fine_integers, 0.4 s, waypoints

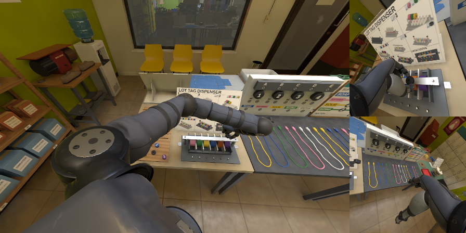R 533 -256 505, 0 0 -100, 100 0 0, 96, tips 15 -12 123, 21 106 124, 4 106 125, -13 107 122, -28 104 102. L 598 125 134, -1 0 -100, -32 -95 0, 12, tips 15 -29 124, 16 -66 125, 6 -46 63, -10 -43 56, -22 -42 51. Base. Head 46 45. Camera 107 58 681, 49 50 -71, 72 -70 0
53292,-25553,50454,-22224,-22198,12,9600,1495,-1204,12306,2111,10565,12424,395,10633,12532,-1254,10669,12163,-2815,10436,10223,59773,12521,13395,30979,-5154,-102,1203,1534,-2862,12447,1602,-6572,12512,631,-4556,6260,-977,-4263,5582,-2214,-4176,5053,0,0,0,8016,7938

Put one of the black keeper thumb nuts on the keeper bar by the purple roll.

53240,-25528,50455,-22215,-22197,3,9600,1492,-1200,12307,2112,10562,12425,393,10631,12533,-1256,10666,12164,-2816,10434,10224,64220,8522,11837,31062,-4867,91,0,1609,-3751,12250,1700,-5678,12293,634,-4479,6328,-989,-4240,5605,-2182,-4178,5044,-18,-1,11,7994,7936
